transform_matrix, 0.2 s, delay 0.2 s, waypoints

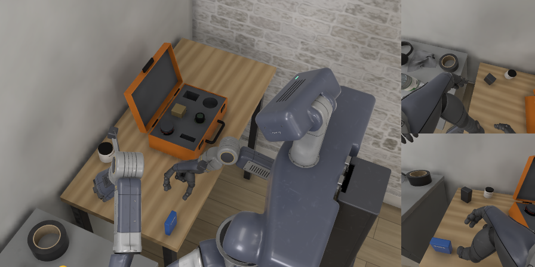R 400 -63 941, 7 52 -85, 99 -14 0, 52, tips 15 13 125, 24 80 126, 6 80 125, -10 40 66, -21 39 59. L 498 82 1139, -3 -59 -81, -76 -52 40, 96, tips 15 12 123, 21 -106 124, 4 -106 125, -13 -107 122, -28 -104 102. Base. Camera -43 728 2324, 27 -58 -77, -90 -43 1
right matrix: 0.120 0.990 0.075 0.400 0.842 -0.142 0.521 -0.063 0.526 0.000 -0.850 0.941; gripper: 0.052; thumb: 0.015 0.013 0.125; index: 0.024 0.080 0.126; middle: 0.006 0.080 0.125; ring: -0.010 0.040 0.066; little: -0.021 0.039 0.059
left matrix: 0.654 -0.756 -0.029 0.498 -0.623 -0.517 -0.587 0.082 0.429 0.402 -0.809 1.139; gripper: 0.096; thumb: 0.015 0.012 0.123; index: 0.021 -0.106 0.124; middle: 0.004 -0.106 0.125; ring: -0.013 -0.107 0.122; little: -0.028 -0.104 0.102
base: 0.000 0.000 0.000

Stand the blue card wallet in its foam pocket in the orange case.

right matrix: -0.017 1.000 -0.013 0.386 0.852 0.021 0.524 -0.017 0.524 -0.002 -0.852 0.928; gripper: 0.053; thumb: 0.015 0.013 0.124; middle: 0.006 0.081 0.125; ring: -0.010 0.040 0.065
left matrix: 0.654 -0.756 -0.028 0.498 -0.623 -0.517 -0.587 0.082 0.430 0.401 -0.809 1.139
